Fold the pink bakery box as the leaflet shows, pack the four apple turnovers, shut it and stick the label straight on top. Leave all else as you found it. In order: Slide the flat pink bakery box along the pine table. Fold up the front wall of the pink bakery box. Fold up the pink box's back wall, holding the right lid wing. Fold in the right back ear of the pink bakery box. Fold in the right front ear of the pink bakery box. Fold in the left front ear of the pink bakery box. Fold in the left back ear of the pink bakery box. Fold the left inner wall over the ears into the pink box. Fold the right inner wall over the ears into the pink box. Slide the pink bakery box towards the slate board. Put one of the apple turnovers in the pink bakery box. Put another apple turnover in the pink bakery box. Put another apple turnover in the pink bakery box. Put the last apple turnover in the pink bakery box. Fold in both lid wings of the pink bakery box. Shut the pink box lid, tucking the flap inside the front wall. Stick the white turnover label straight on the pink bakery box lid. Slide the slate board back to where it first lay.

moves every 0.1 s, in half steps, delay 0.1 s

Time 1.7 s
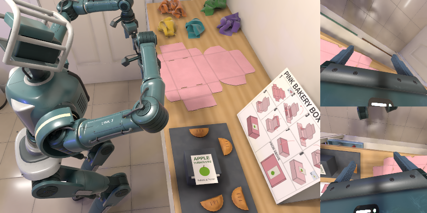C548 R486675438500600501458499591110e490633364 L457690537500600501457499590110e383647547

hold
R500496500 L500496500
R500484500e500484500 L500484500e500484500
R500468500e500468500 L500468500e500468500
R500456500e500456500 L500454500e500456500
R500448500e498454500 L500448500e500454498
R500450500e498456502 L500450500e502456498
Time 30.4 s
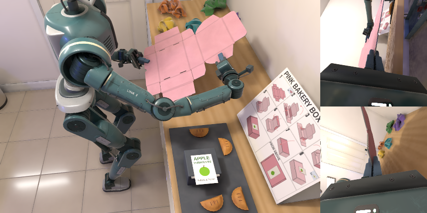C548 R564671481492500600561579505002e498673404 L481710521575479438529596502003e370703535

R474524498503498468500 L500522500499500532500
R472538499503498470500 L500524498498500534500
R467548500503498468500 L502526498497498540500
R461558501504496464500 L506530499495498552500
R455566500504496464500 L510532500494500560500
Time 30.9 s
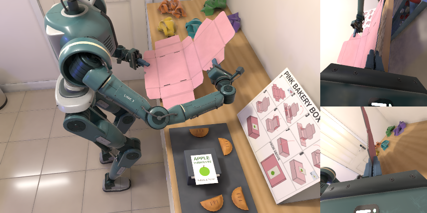C548 R558679480493500600582557506002e492679400 L480716521578502438497600500003e364699543

R447552499505498458500e463534477 L512526500496500558500e519492592
R441526498506498454500e459530467 L514514500497500550500e528500572
R430500496507498446500 L514502500497500540500e532506548
R422488495506498440500 L514498500499500532500e535510530
R420490494507498438500 L516500501499500528500e535516518
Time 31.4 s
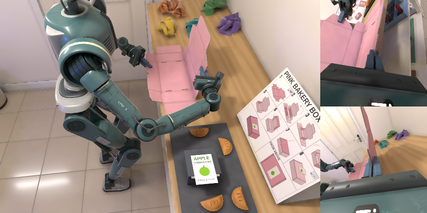C548 R543687479493500600598516507002e482688393 L483719521571532437456590495003e368698561

R420500494507496438500 L518502501500500524500e536518512
R422510495509496439500 L518504503501500520500e535518508
R428518496508496441500 L518504503499500516500
R438524497507498448500 L514504502500500514500
R450524497505498458500 L512506500500498512500
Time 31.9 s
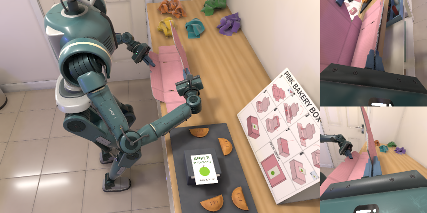C548 R525689477492501600591460507002e466694384 L487718522565541436443582494003e376701565

R458524499504496466500 L510506500500498510500
R464524500505496468500 L510506502501498508500
R465526500505496470500 L508508501501498508500
R465528500505496470500 L506506501500498510500
R467530500505496472500 L506506501500498512500
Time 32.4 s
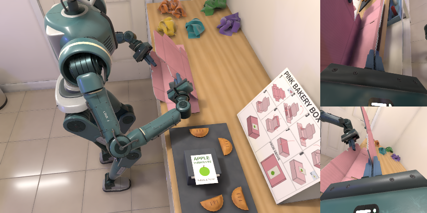C548 R515695477492501600573432506002e456699383 L488717522563544436439579494003e379703566

R473524502504496478500 L506506501500498514500
R493500503502496502500 L508506501499498516500
R519476505499496530500 L508504501501498520500
R545458508497494550500 L512502502499498528500
R561452510496496560500 L514502502498498534500
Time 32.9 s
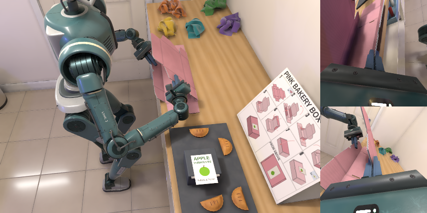C548 R515696476493501600574433506002e453700383 L489716522557551435429571494003e384704568

R571454510497496566500 L514500502497498542500
R577464511496498568500 L514500502498498546500
R581472512497498566500 L518500503497500552500
R583480512495498566500 L520502503496500556500
R585490513495498566500 L522504504496500560500
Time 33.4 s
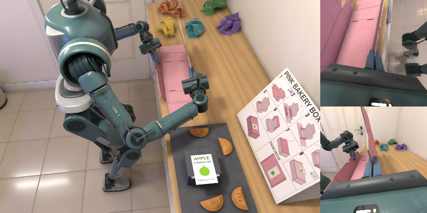C548 R534687478491500600598482509002e471693388 L493714522535566434409540491003e403706573

R585498513495500564500 L522506502496500560500
R567504512495500552500 L518508503495500552500
R547506508496500538500 L512510502498502538500
R526504504498500522500 L506512501498502522500
R511502504
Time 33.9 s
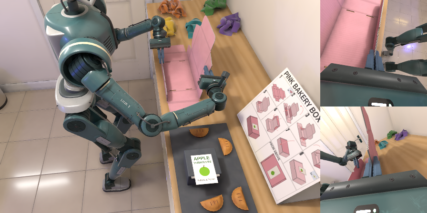C548 R551687480491500600596526509002e486687398 L498713523506572431400500491003e426704574

hold
hold
R500500502500500502540
R500500502500500502540
R500500502500500502540
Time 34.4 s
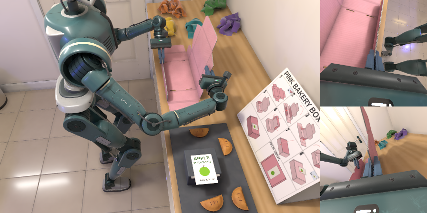C548 R551687480491500600596527509008e486686399 L498713523506572431400499491003e427704574

R502500500500500500540
R502500500500500500538
hold
hold
hold
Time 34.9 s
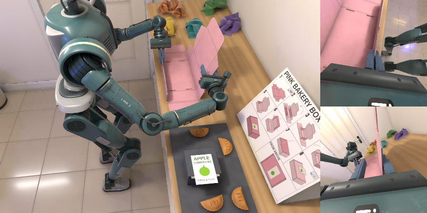C548 R551687480491500600596527509049e486686399 L498713523506572431400499491003e427704574

hold
hold
R500502498 L498512500499500506500
R502502486 L504514501498500522500e525488508
R504502466 L510516502498502538500e551470523
R510502433 L516518501495502554500e570456528
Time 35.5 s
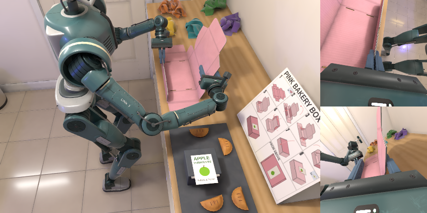C548 R552687478491500600596527509060e486686398 L499713523500572431401490491003e429703575

R515508413496500499500 L518520501495500562500e579450524
R522526433482498489500 L518524503495500566500e579448514
R527546470465494478500 L516526503495500562500e574450505
R536572502445490466500 L512526502497500554500e564458495
R544588514434490460500 L510524504498500544500e553466489
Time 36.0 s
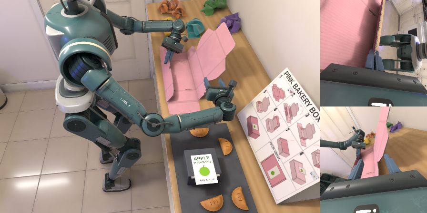C548 R557694464490518598598518507060e488681393 L504715523464558427419441493003e449690580

R540572513445492466500 L506522503498500534500e537480484
R529548509463494477500 L502520502500500522500e526486490
R513524506482498489500 L496512501502500498500e500490512
L489508502504500478500e474494532
R500502500 L484504501505500458500
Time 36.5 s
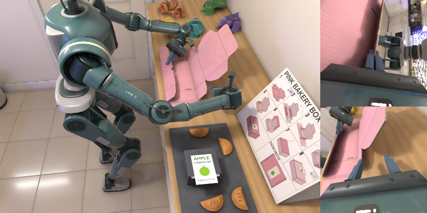C548 R564707467492553585600500509060e496673400 L505716523455550426430429494003e457684579

L480502501507500446500
L476502500507500438500e424510550
L474504500509500437500e419510545
L474508500509500439500
L476510500508500444500
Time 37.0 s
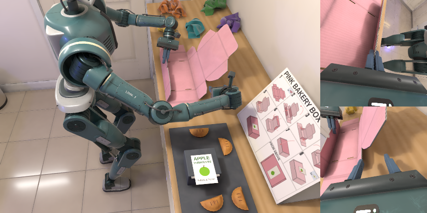C548 R564707466493553585600500509060e496673400 L501713523486569429404472492003e442684591

L482512501505500458500
L487514502505500472500
L494514501504500487500
hold
hold
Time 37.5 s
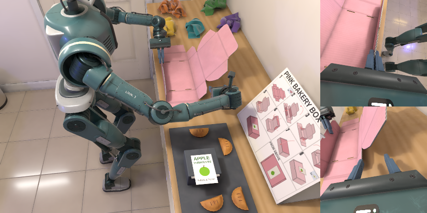C548 R564707466493553585600500509060e496673400 L497713522507572431400501491003e428683597

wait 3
R502502500
hold
R502502502
hold
hold
R495544515
R487576528
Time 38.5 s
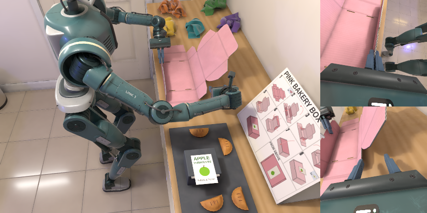C548 R564707467493553585600499509060e496673400 L497713522507572431400501491003e428683597

R467558527504500503500
R448512521506500501500
R434496531510498502500e461530455
R449476538518500501500e469524466 L502514498
R462478546524500502500
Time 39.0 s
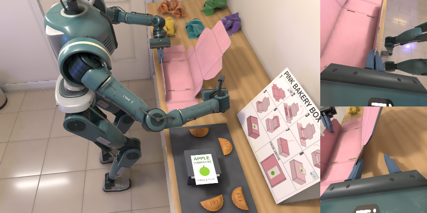C548 R554714473492547588600500509060e490680397 L497713523506572431400501492003e428683597

R474484558528500503500
R485494562531500507500
R492504559531502518500
R486514548520502540500
R478516535504500560500
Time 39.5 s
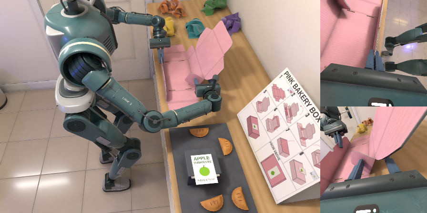C548 R548712487490523597599507509060e486688403 L497713523507572431400501491003e428683597

R478516521494498560500
R483512507488498547500
R489506502492500525500
R498502500496500510500
hold
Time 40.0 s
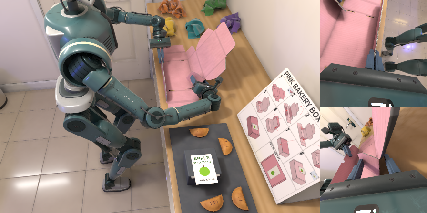C548 R543715491481521596589545508060e488688408 L497713523507572431400501491003e428683597

hold
hold
R502502500498500498460
R502502500500500498460
R502502500500500500460
R500502500500500502460
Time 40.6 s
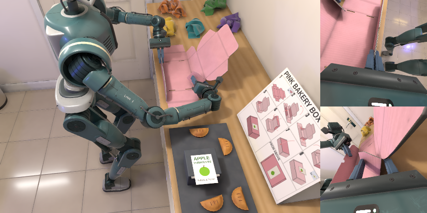C548 R544715491480521596589545508049e488688408 L497713523507572431400501491003e428683597

R500502500500500500490
R500502500500500500469
hold
hold
hold
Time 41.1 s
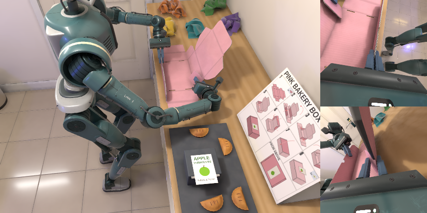C548 R544715491480521596589545508016e488688408 L497713523507572431400501491003e428683597

R500500502500500500500
hold
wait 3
R497500504500500502540
R497500504500500502540
R499500504500500502540
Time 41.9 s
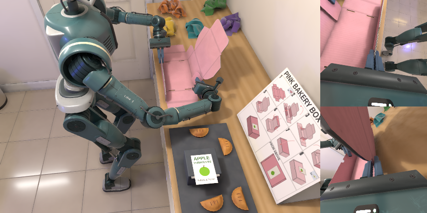C548 R544715491481521596589545508008e488688408 L497713523506572431400501492003e428683597

R502502500500500500540
R502502500500500500534
hold
hold
hold
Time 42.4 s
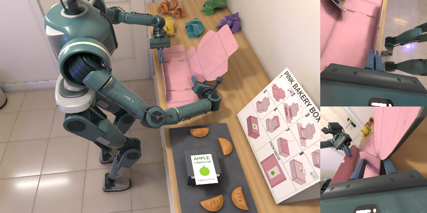C548 R544715491480521596589545508053e488688408 L497713523507572431400501491003e428683597

hold
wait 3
R505498481
R517490438
R513480411497500493500e494480440
R488470417493498481500
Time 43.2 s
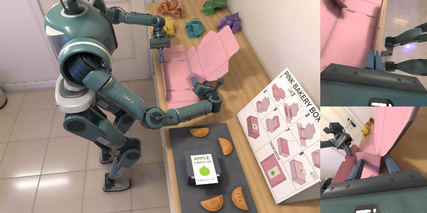C548 R545714486480521596589545508060e488688405 L497713523507572431400501491003e428683597

R455468433485496467500
R431468443481494454500
R418468447479494446500
R405474449482494452500
R393484449486494465500
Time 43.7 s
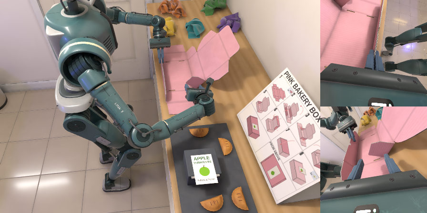C548 R533706468488539591599516507060e476682379 L497713523507572431400501491003e428683597

R377494448489496480500
R367500449491498492500e414410410
R373506460492498501500e431400427
R393510475493498503500
R421528513
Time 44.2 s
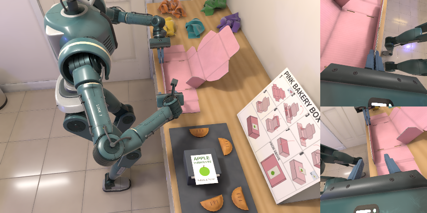C548 R502704455494551586600499508060e455662355 L497713523507572431400501491003e428683597

R451546550
R485548562
R514534551502500500500
R541518535506500501500
R556510530510500502500
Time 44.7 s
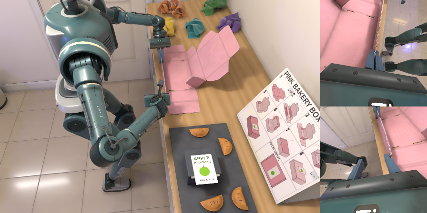C548 R491713464493552585600499509060e454669357 L497713523507572431400501491003e428683597

R555502536508500501500
R543502548504500501500
R522500559502500500500
R505500564
R497500564
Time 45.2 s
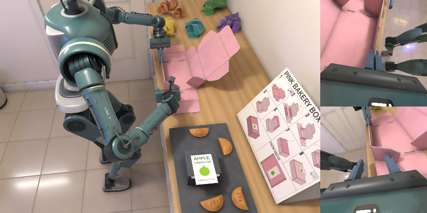C548 R502715475492547588600500509060e462681368 L497713523507572431400501491003e428683597

R497500562
R499500542
R501500520
hold
hold
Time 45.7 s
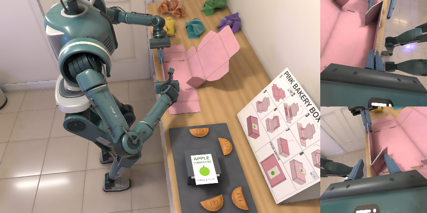C548 R502714487492547588600500509060e467686376 L497713523507572431400501491003e428683597

R500500500500500500460
R500500500500500500460
R500500500500500500460
R500502498500500500460
R500502498500500500460
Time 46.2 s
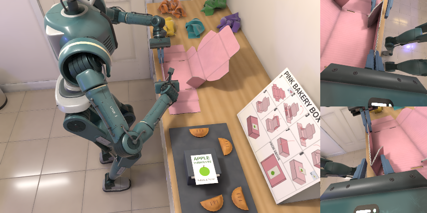C548 R502714487493547588600500508036e467686376 L497713523507572431400501491003e428683597

hold
hold
hold
R502500500
hold
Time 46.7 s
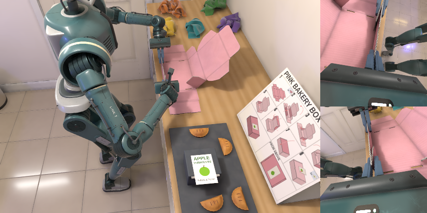C548 R502714487494547588600500507007e467686375 L497713523507572431400501491003e428683597

hold
hold
R500500500500496500540
R500500500500496500540
R500500500500496502540
R500500502500498502533
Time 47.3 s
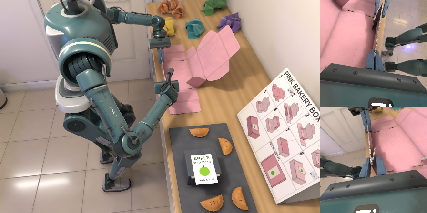C548 R502714487493547588600499508022e467686375 L497713523507572431400501491003e428683597

hold
hold
hold
hold
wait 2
R503492482
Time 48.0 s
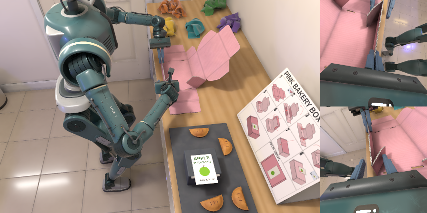C548 R502714487492547588600500509050e467686375 L497713523507572431400501491003e428683597

R506470440
R511454411498498498500 L501514496
R520454420495490493500 L500514490
R528460444487476483500 L502516476
R535464461476454472500 L501516462
